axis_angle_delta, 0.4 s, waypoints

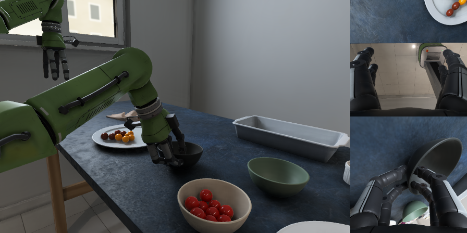R 641 -59 946, 45 -5 -89, 81 44 38, 0, tips 19 -7 146, 18 6 145, -18 10 145, -18 -4 145. L 503 447 1134, -2 -2 -100, -3 -100 2, 126, tips 18 74 147, 18 -74 147, -18 -74 147, -18 74 147. Camera 299 -437 1189, 65 72 -24, 75 -67 3

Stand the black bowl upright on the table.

right position: 0.0 0.0 -0.6; rotation: 0.02 -0.95 0.30 0.3; thumb: 0.0 -0.1 0.0; index: 0.0 0.1 0.0; middle: 0.0 0.1 0.0; ring: 0.0 -0.1 0.0
left position: 0.0 0.0 0.0
